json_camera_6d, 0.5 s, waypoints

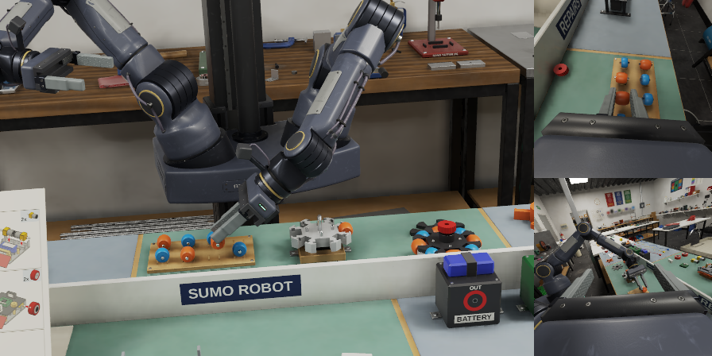R -329 -199 1584, 96 12 -26, -28 46 -84, 110. L -90 100 1552, -74 65 20, -6 -36 93, 25. Base. Camera 717, -5 -93 -37
{"right": {"position": [-0.329, -0.199, 1.584], "rotation": [-0.018, -0.880, -0.475, -0.284, 0.460, -0.841], "gripper": 0.110}, "left": {"position": [-0.090, 0.100, 1.552], "rotation": [-0.674, -0.672, -0.306, -0.063, -0.361, 0.931], "gripper": 0.025}, "base": [0.000, 0.000, 0.000]}

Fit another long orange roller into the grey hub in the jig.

{"right": {"position": [-0.329, -0.199, 1.584], "rotation": [-0.017, -0.881, -0.473, -0.285, 0.458, -0.842], "gripper": 0.110}, "left": {"position": [0.015, 0.058, 1.546], "rotation": [-0.689, -0.658, -0.303, -0.061, -0.364, 0.929], "gripper": 0.020}, "base": [0.000, 0.000, 0.000]}
